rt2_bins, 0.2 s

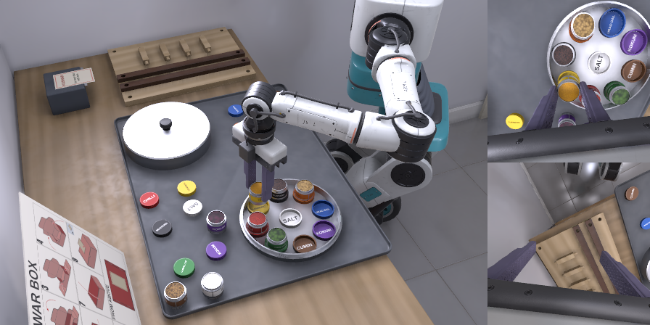R 514 -107 253, 0 0 -100, 0 100 0, 128. L 288 550 76, 0 0 -100, -82 58 0, 45. Base. Camera 100 1378 983, 19 -69 -69, -97 -25 -1

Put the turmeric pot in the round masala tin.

0 128 128 128 128 128 128 0 128 128 115 128 128 128 186 128 128 128
